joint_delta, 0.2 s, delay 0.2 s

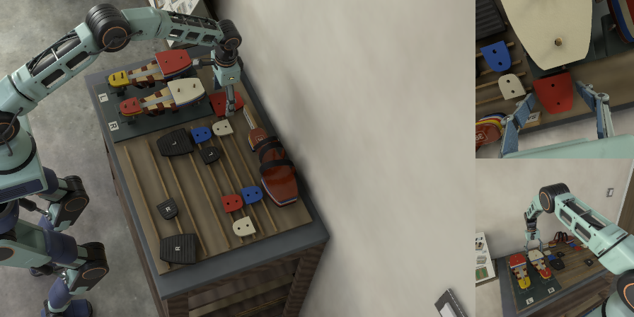R joints -11 61 -10 60 10 60 2, 674 68 42, -1 0 -100, 3 100 0, 98. Torso joints 335. Base. Camera 191 -1049 1612, 24 48 -84, 93 -37 5

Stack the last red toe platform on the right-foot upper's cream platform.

R501511502498501489499500
